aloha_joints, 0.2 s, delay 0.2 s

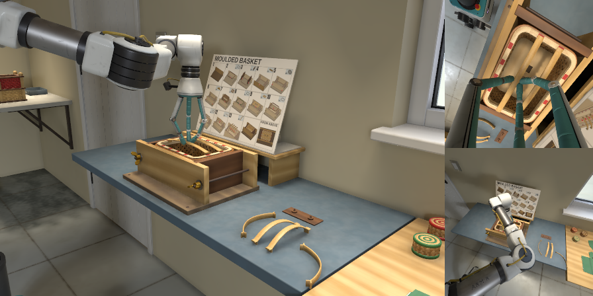R joints 61 49 -64 97 74 -98 51, 582 -312 148, -6 1 -100, 99 -14 -6, 9, tips 0 -19 199, 7 4 199, -4 4 199. Torso joints 451. Base. Camera -231 -1215 483, 70 65 -28, 68 -73 0
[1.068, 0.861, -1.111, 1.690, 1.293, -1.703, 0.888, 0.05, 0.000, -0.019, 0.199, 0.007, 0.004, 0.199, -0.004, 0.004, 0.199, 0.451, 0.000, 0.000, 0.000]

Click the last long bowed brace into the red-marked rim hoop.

[1.068, 0.862, -1.111, 1.690, 1.293, -1.703, 0.888, 0.05, 0.000, -0.020, 0.199, 0.008, 0.004, 0.199, -0.004, 0.005, 0.199, 0.451, 0.000, 0.000, 0.000]
